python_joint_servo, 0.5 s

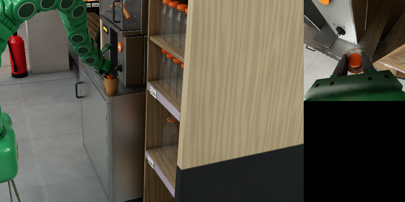R joints -51 14 18 27 31 -8 126, 656 472 378, 59 40 -70, 57 -82 0, 40. Camera 157 -1245 1052, 35 84 -42, 93 -37 3
arm.servo_j([-0.883, 0.238, 0.315, 0.469, 0.548, -0.136, 2.192])
arm.gripper.move(0.040)

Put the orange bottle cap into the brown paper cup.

arm.servo_j([-0.874, 0.233, 0.295, 0.470, 0.589, -0.134, 2.190])
arm.gripper.move(0.055)
